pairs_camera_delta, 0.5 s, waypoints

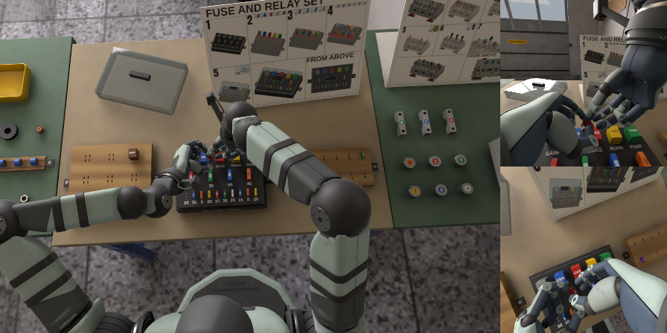R -88 -33 964, -70 44 56, 61 -3 79, 16, tips 12 25 104, 20 53 105, 5 53 105, -9 34 56. L -100 -27 977, 72 -5 69, 34 89 -29, 8, tips 14 -24 91, 15 -51 92, 5 -38 53, -8 -36 47. Base. Camera 1897, -1 -31 -95

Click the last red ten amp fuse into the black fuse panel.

R: position x=-6 y=+4 z=+5 rotation rx=+0.0 ry=+0.2 rz=-0.1 grip=+1 thumb thumb_x=+0 thumb_y=+0 thumb_z=+0 index index_x=+0 index_y=+0 index_z=+0 middle middle_x=+0 middle_y=+0 middle_z=+0 ring ring_x=+0 ring_y=+0 ring_z=+0 | L: position x=-1 y=+0 z=-1 grip=-8 thumb thumb_x=+0 thumb_y=-5 thumb_z=-2 index index_x=+1 index_y=+7 index_z=-3 middle middle_x=+0 middle_y=+0 middle_z=+0 ring ring_x=+0 ring_y=+1 ring_z=+1 | base forward=+0 left=+0 turn_left=+0.0
